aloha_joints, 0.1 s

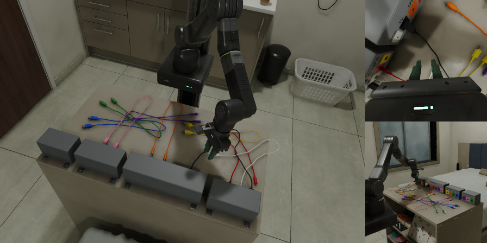R joints -35 54 67 -11 58 90, 622 267 923, 11 -13 -99, -75 -66 0, 26. Torso joints 487. Base. Camera 1232 287 1739, -66 -15 -74, -30 95 7
[-0.607, 0.942, 1.169, -0.199, 1.020, 1.563, 0.23, 0.487, 0.000, 0.000, 0.000]

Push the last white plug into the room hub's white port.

[-0.648, 0.942, 1.176, -0.191, 1.065, 1.863, 0.23, 0.487, 0.000, 0.000, 0.000]
